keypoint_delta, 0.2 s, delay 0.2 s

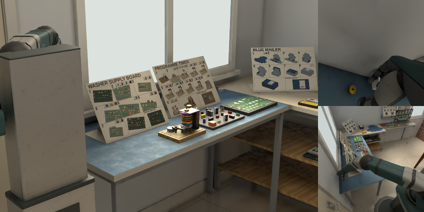R -436 759 2214, 18 98 3, -19 0 98, 23, tips 15 21 124, 15 73 125, 7 43 75. Base. Camera 1625, 0 31 95, 100 1 0

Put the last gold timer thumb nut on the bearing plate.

R499544512498500511501500494t500504500i501497500m500500499 B500500500
